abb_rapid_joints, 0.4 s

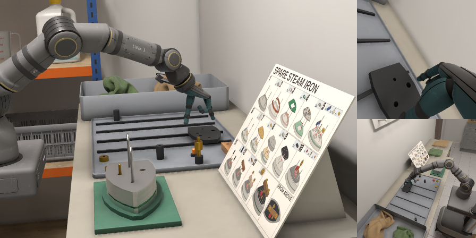R joints 16 48 40 75 -39 32 13, 641 126 67, 0 0 -100, 95 32 0, 55, tips 13 -7 104, 13 85 105, 6 37 63. Torso joints 465. Base. Camera 355 -1471 467, 13 96 -24, 99 -15 -4
MoveAbsJ [15.9,47.7,40.1,74.8,-39.4,31.9,13.0], vmax, fine, tool0;
g_MoveTo 55.3;
Set_thumb [12.7,-7.1,104.3];
Set_index [13.1,85.2,105.1];
Set_middle [5.6,36.5,62.6];
Set_torso [464.6];
Set_base [0.0,0.0,0.0];

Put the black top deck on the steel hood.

MoveAbsJ [15.0,49.1,38.1,76.2,-40.6,28.8,14.3], vmax, fine, tool0;
g_MoveTo 55.1;
Set_thumb [12.8,-6.5,104.2];
Set_index [13.1,84.5,105.1];
Set_middle [5.6,36.5,62.7];
Set_base [-0.1,0.0,0.0];
